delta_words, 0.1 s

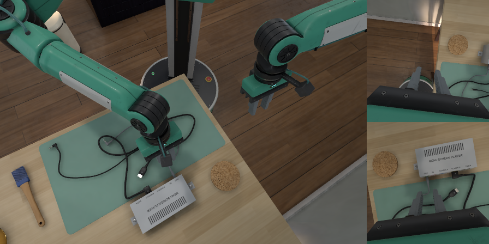R -24 601 127, 16 94 -29, -86 -1 -50, 24. L 235 514 259, 16 96 -23, -89 4 -45, 32. Camera 706, 4 93 38, 100 -4 0

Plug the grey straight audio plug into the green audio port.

R left 13 up 45 away 22 tipaway 0 L right 0
